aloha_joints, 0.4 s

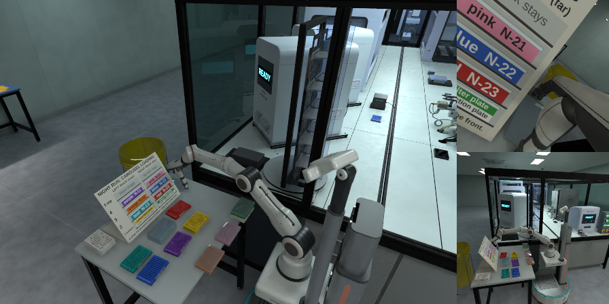R joints 14 50 49 -2 52 -32, 887 -146 19, 2 0 -100, 100 -1 2, 136, tips 21 -14 176, 34 146 177, 9 147 178, -14 57 94, -31 56 85. Torso joints 365. Base. Camera -73 867 1094, 42 -74 -53, -87 -49 -1
[0.237, 0.873, 0.851, -0.039, 0.906, -0.562, 1.00, 0.021, -0.014, 0.176, 0.034, 0.146, 0.177, 0.009, 0.147, 0.178, -0.014, 0.057, 0.094, -0.031, 0.056, 0.085, 0.365, 0.000, 0.000, 0.000]

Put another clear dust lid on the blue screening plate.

[0.239, 0.882, 0.837, -0.048, 0.925, -0.563, 0.89, 0.021, -0.006, 0.177, 0.034, 0.140, 0.178, 0.009, 0.136, 0.178, -0.014, 0.057, 0.094, -0.030, 0.056, 0.085, 0.365, 0.000, 0.000, 0.000]
